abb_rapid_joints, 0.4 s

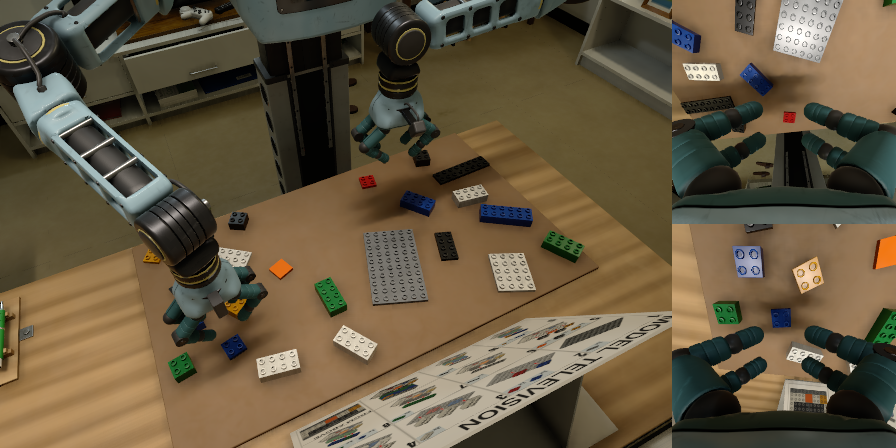R joints 71 60 -88 86 -98 75 106, 497 -348 88, 0 1 -100, -20 98 1, 35, tips 19 -25 110, 19 26 110, -19 26 110, -19 -26 110. L joints 85 23 -97 116 -99 84 -2, 345 15 159, 1 0 -100, -11 -99 -1, 35, tips 19 25 109, 19 -27 111, -19 -27 111, -19 27 111. Torso joints 736. Base. Camera 879 -294 682, -62 22 -75, 39 92 -5
T_ROB_R: MoveAbsJ [71.3,59.9,-88.4,86.5,-98.3,74.8,105.7], vmax, fine, tool0;
T_ROB_R: g_MoveTo 34.9;
T_ROB_R: Set_thumb [18.6,-25.2,109.8];
T_ROB_R: Set_index [18.6,25.8,110.3];
T_ROB_R: Set_middle [-18.6,25.8,110.3];
T_ROB_R: Set_ring [-18.6,-25.8,110.3];
T_ROB_L: MoveAbsJ [84.9,23.2,-97.3,116.0,-98.8,84.0,-2.4], vmax, fine, tool0;
T_ROB_L: g_MoveTo 35.3;
T_ROB_L: Set_thumb [18.6,25.0,109.3];
T_ROB_L: Set_index [18.6,-26.5,111.0];
T_ROB_L: Set_middle [-18.6,-26.5,111.0];
T_ROB_L: Set_ring [-18.6,26.6,111.0];
Set_torso [736.2];
Set_base [0.0,0.0,0.0];

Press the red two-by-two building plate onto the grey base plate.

T_ROB_R: MoveAbsJ [68.4,56.8,-89.3,81.3,-99.1,71.1,102.6], vmax, fine, tool0;
T_ROB_R: g_MoveTo 30.5;
T_ROB_R: Set_thumb [18.6,-24.9,108.8];
T_ROB_R: Set_index [18.6,25.0,109.0];
T_ROB_R: Set_middle [-18.6,25.0,109.0];
T_ROB_R: Set_ring [-18.6,-25.0,109.0];
T_ROB_L: MoveAbsJ [77.3,19.8,-106.5,121.3,-111.4,79.3,6.6], vmax, fine, tool0;
T_ROB_L: g_MoveTo 29.4;
T_ROB_L: Set_thumb [18.6,24.6,109.5];
T_ROB_L: Set_index [18.6,-24.4,109.2];
T_ROB_L: Set_middle [-18.6,-24.4,109.2];
T_ROB_L: Set_ring [-18.6,24.4,109.1];
